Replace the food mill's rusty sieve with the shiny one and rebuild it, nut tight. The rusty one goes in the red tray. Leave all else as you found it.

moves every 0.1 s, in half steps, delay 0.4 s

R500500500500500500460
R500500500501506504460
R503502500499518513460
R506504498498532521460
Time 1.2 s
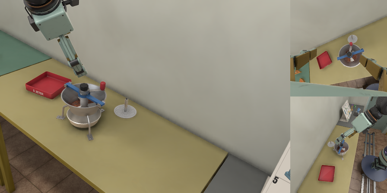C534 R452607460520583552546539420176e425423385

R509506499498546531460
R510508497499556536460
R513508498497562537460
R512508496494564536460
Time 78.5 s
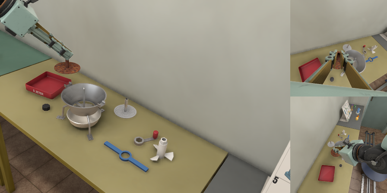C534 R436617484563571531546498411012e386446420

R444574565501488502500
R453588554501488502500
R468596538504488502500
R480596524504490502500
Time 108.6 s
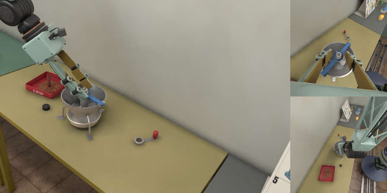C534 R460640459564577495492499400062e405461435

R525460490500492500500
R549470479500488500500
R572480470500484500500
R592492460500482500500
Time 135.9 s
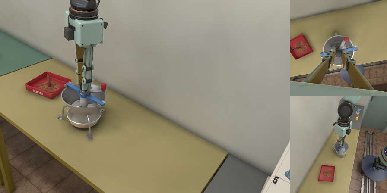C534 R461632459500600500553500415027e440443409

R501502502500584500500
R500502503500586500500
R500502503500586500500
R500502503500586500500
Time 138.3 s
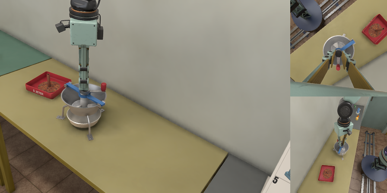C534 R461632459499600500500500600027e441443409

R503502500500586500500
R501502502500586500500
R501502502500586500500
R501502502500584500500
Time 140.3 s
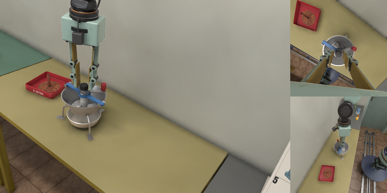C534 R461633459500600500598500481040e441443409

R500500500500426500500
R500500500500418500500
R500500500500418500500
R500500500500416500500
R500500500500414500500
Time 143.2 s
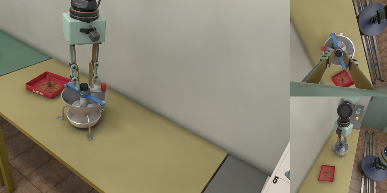C534 R461633459500600500419500441040e440443409

R500500500500414500500
R500500500500416500500
R500500500500418500500
R500500500500418500500
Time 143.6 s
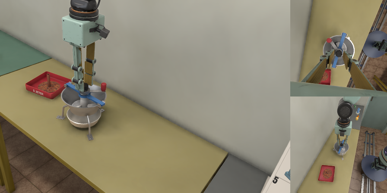C534 R461633459500600500469500405040e440443409

R500500500500422500500
R500500500500448500500
hold
R500500500500496500500
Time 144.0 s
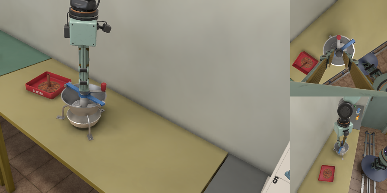C534 R461633459500600500529500404040e440443409

R500500500500500500460
hold
hold
hold
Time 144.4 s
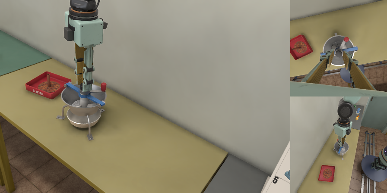C534 R461633459501600500556500417040e440443409

hold
hold
R500500500501504502500
R500500500501530502500
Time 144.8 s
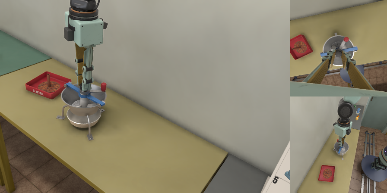C534 R461633459500600500557500418027e440443409

R500500500500562500500
R498500501500580500500
R498500501500584500500
R498500501500582500500
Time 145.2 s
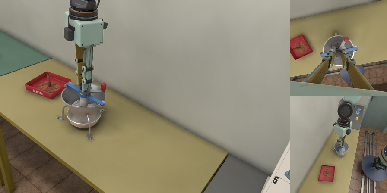C534 R461633459500600500554500416027e440443409

R501500502500584500500
R500500503502586499500
R500502503502586499500
R500502503500586500500
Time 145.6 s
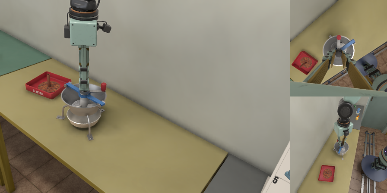C534 R461633459500600500501500400027e441443409

R500502503500586500500
R500502503502586499500
R500502503502586499500
R500502503500586500500
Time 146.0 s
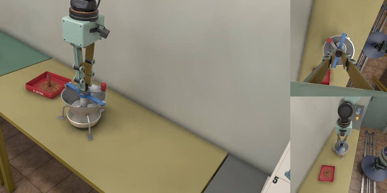C534 R461633459500600499443500418027e441443409

R500502503502586499500
R501502504502586499500
R500502503502586499500
R501502504502586499500
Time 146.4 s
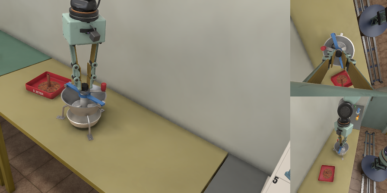C534 R461633459500600499406500467027e440443410

R502502503502586499500
R502502503502588499500
R502502503500586500500
R502502503500586500500
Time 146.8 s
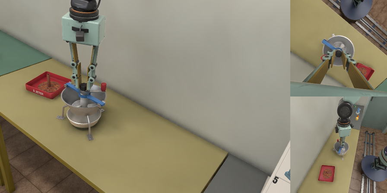C534 R461633459500600499404500528027e441443410

R502502503500586497500
R502502503499586498500
R502502503500586500500
R502502503499586498500
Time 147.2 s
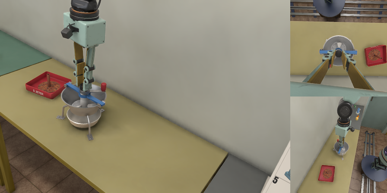C534 R461633459499600500439500579027e441443409

R501502502499586498500
R501502502499586498500
R501502502499586498500
R503502500499586498500
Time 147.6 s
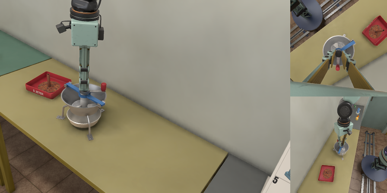C534 R461633459499600500496500600027e441443409

R501502502499586498500
R501502502500586500500
R501502502498586501500
R503502500498584501500
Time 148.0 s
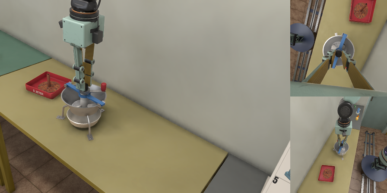C534 R461633459500600501556500583027e441443409

R501502502500582500500
R501502502498582501500
R501502502498570501500
R501502502500540500500
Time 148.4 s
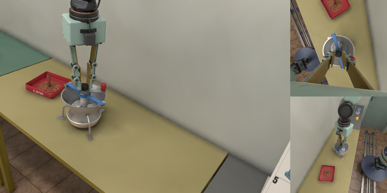C534 R461633459500600501594500535027e441443409

hold
hold
R501502502500500500513
hold
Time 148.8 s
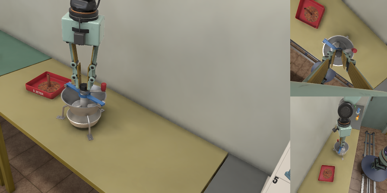C534 R461633459501600500599500483027e440443409

hold
hold
R499500498501498502500
R499500498501472502500
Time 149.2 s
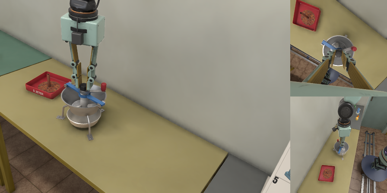C534 R461633459501600500598499481034e440443410

R502500499500440500500
R500500500500422500500
R500500500500418500500
R500500500500416500500
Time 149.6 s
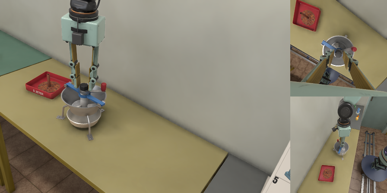C534 R461633459500600501599500483040e441443409

R500500500500416500500
R500500500500414500500
R500500500500414500500
R500500500500414500500
